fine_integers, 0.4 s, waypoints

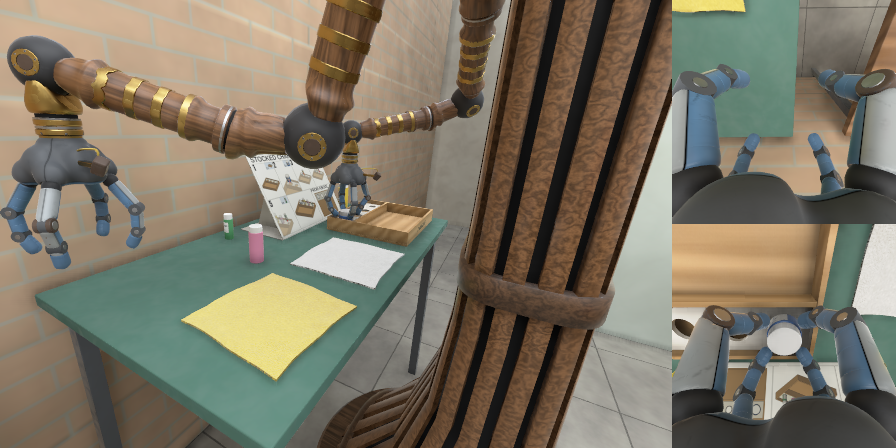R 443 -344 69, 0 0 -100, 70 71 0, 63, tips 0 -41 178, 40 0 178, 0 41 178, -40 0 179. L 580 419 161, 0 0 -100, -70 71 0, 130, tips 0 75 179, 74 0 179, 0 -75 179, -74 0 179. Base. Camera -61 654 378, 46 -83 -31, -87 -49 4
44262,-34411,6874,-11947,-29047,-39,6258,0,-4073,17827,4016,-42,17828,27,4144,17837,-4046,-8,17863,57977,41919,16055,-11965,29042,72,12990,0,7487,17883,7399,1,17920,-1,-7463,17900,-7402,-1,17920,0,0,0

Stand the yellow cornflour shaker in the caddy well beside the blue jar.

44240,-34397,7094,-11947,-29051,-50,7019,0,-4475,17824,4511,-42,17834,27,4502,17838,-4480,-8,17868,57977,41922,16048,-11967,29049,42,13006,0,7468,17945,7439,2,17921,-1,-7430,17904,-7442,-1,17921,6,0,0
